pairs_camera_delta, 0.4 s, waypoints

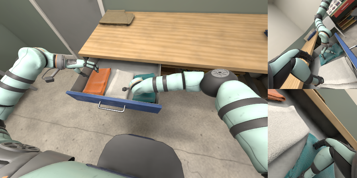R 35 -17 634, 5 46 89, 19 -88 44, 81, tips 14 -18 101, 17 91 103, 4 89 104. L -222 -84 470, 37 37 85, -89 41 21, 53, tips 13 -6 105, 18 -72 105, 4 -72 105. Base. Head 12 46. Camera 1231, -5 -48 -87

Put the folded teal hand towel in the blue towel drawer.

R: position x=+1 y=+3 z=+2 rotation rx=+0.4 ry=+0.1 rz=-0.1 thumb thumb_x=-1 thumb_y=+15 thumb_z=+5 index index_x=+1 index_y=-7 index_z=+2 middle middle_x=+0 middle_y=-2 middle_z=+2 | L: position x=+0 y=+0 z=+0 rotation rx=-0.1 ry=+0.0 rz=+0.0 grip=+1 thumb thumb_x=+0 thumb_y=+0 thumb_z=+0 index index_x=+0 index_y=+0 index_z=+0 middle middle_x=+0 middle_y=+0 middle_z=+0 | base forward=+0 left=+0 turn_left=+0.0
